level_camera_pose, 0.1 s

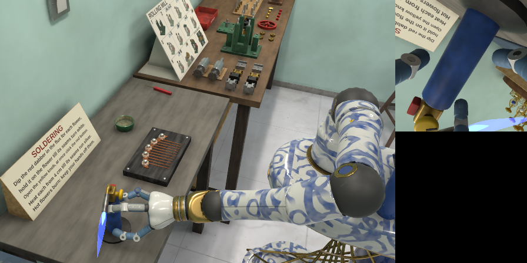R -153 742 617, -97 23 4, -4 1 -100, 75, tips 0 -46 147, 40 23 147, -39 23 147. Base. Camera 821, 4 61 79, 100 -6 0
R462685404403523504496501400075t500500500i500500500m500500500 B500500500

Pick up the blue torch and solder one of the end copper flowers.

R462685404403523504496501400056t500511500i490495500m510494500
